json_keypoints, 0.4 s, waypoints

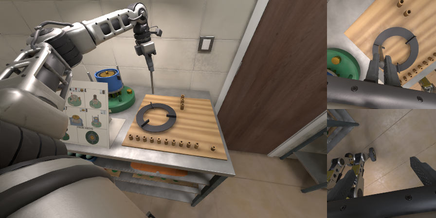R 250 -379 213, 0 0 -100, 0 -100 0, 110. L 537 398 272, 15 -9 -98, -50 -86 0, 11. Base. Head 33 41. Camera 111 46 479, 63 41 -66, 54 -84 0
{"right": {"points": [250.1, -379.0, 333.5, 250.1, -313.9, 213.5, 250.0, -443.9, 213.4]}, "left": {"points": [518.1, 409.1, 390.3, 529.0, 384.6, 272.3, 544.4, 411.2, 272.2]}, "base": [0.0, 0.0, 0.000], "head": [0.576, 0.717]}

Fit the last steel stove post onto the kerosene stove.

{"right": {"points": [250.1, -379.2, 333.5, 250.1, -314.1, 213.6, 250.0, -444.1, 213.5]}, "left": {"points": [452.5, 539.7, 384.6, 453.6, 514.5, 266.6, 475.0, 529.2, 266.5]}}
